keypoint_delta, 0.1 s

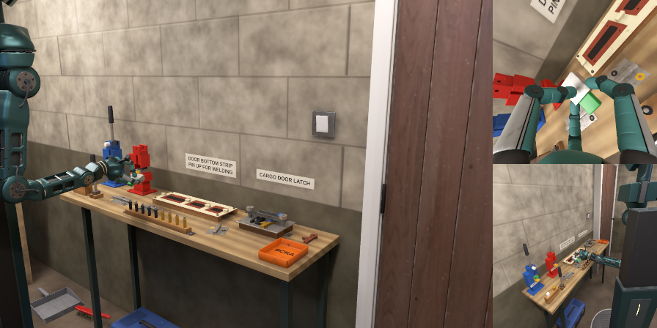R -477 442 1650, 55 50 67, -22 86 -46, 26, tips 0 -6 143, 24 14 152, -26 15 152. Base. Camera 577, 0 23 97, 100 1 0

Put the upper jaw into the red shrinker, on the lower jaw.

R503497504496510494503485508t500500500i468481480m533481480 B500500500
